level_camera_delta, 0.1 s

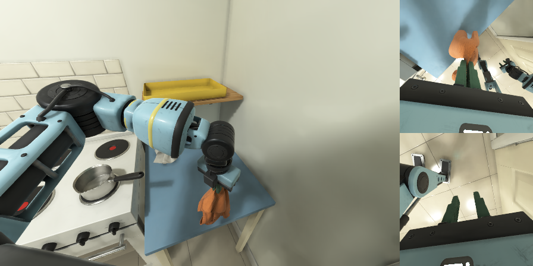R 289 909 -82, 0 100 0, 98 0 20, 32. L 56 391 256, 6 99 9, 77 1 -64, 4. Base. Head 9 34. Camera 1460, 0 57 83, 100 0 0

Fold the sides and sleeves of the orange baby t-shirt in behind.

R500500500 L501513512502508502498 B500500500
